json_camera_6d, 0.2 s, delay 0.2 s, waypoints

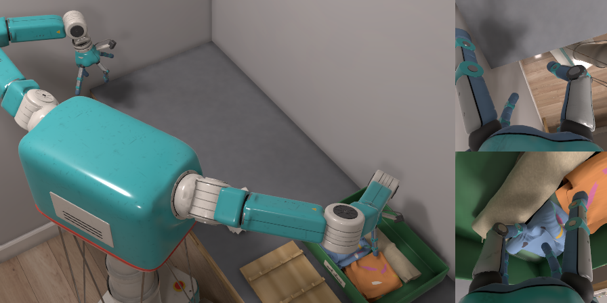R 387 245 1708, -18 71 68, -82 27 -50, 41, tips 0 -19 123, 81 0 120, 0 35 123, -73 0 123. L -442 -252 1922, 13 64 75, 88 28 -39, 69, tips 0 41 123, 97 0 108, 0 -42 123, -96 0 109. Base. Camera 1484, 2 -65 -76
{"right": {"position": [0.387, 0.245, 1.708], "rotation": [0.537, 0.652, -0.536, -0.825, 0.271, -0.496], "gripper": 0.041, "thumb": [0.000, -0.019, 0.123], "index": [0.081, 0.000, 0.120], "middle": [0.000, 0.035, 0.123], "ring": [-0.073, 0.000, 0.123]}, "left": {"position": [-0.442, -0.252, 1.922], "rotation": [0.466, -0.710, 0.528, 0.875, 0.283, -0.392], "gripper": 0.069, "thumb": [0.000, 0.041, 0.123], "index": [0.097, 0.000, 0.108], "middle": [0.000, -0.042, 0.123], "ring": [-0.096, 0.000, 0.109]}, "base": [0.000, 0.000, 0.000]}

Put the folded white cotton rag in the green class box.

{"right": {"position": [0.389, 0.242, 1.705], "rotation": [0.536, 0.654, -0.533, -0.822, 0.262, -0.505], "gripper": 0.042, "thumb": [0.000, -0.019, 0.123], "index": [0.085, 0.000, 0.117], "middle": [0.000, 0.035, 0.123], "ring": [-0.073, 0.000, 0.123]}, "left": {"position": [-0.442, -0.252, 1.923], "rotation": [0.479, -0.703, 0.526, 0.868, 0.291, -0.403], "gripper": 0.070, "thumb": [0.000, 0.042, 0.123], "index": [0.097, 0.000, 0.108], "middle": [0.000, -0.042, 0.123], "ring": [-0.097, 0.000, 0.108]}, "base": [-0.001, 0.000, 0.001]}
